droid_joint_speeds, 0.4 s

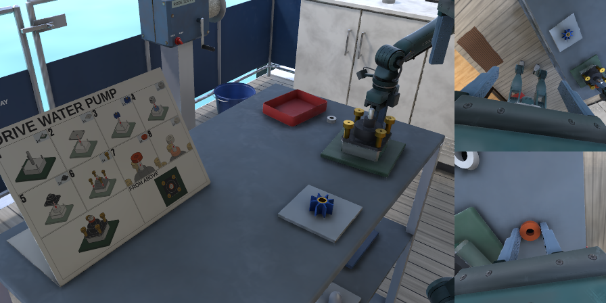R joints 69 95 -91 114 -98 70 69, 311 -462 873, 0 0 -100, -76 -65 0, 38. L joints 120 17 -83 67 -68 115 -123, 472 89 1267, 0 0 -100, 0 -100 0, 110. Torso joints 410. Base. Camera 860 672 1510, -8 -85 -53, -100 9 1

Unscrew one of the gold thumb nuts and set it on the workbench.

[0.00, 0.00, 0.00, 0.01, 0.00, 0.00, 0.00, 0.53, 0.00, 0.01, 0.00, 0.01, 0.00, 0.00, 0.00, 0.00, 0.000, 0.000, 0.000, 0.000]
